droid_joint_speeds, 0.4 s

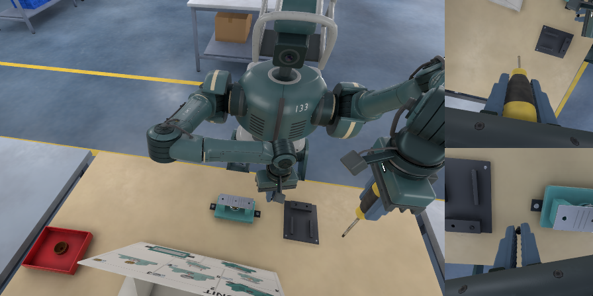R joints 103 14 -93 116 -79 85 -97, 313 11 94, 0 -1 -100, 30 -95 1, 8. L joints 145 17 -127 61 -38 105 126, 480 159 380, -1 0 -100, -100 -5 1, 29. Torso joints 334. Base. Camera 758 -59 790, -66 -13 -74, -18 98 -1

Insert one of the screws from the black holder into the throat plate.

[-0.06, 0.41, 0.10, 0.17, 0.00, 0.13, -1.89, 0.96, 0.00, 0.00, 0.00, 0.00, 0.00, 0.00, 0.00, 1.00, -0.001, 0.000, 0.000, 0.000]
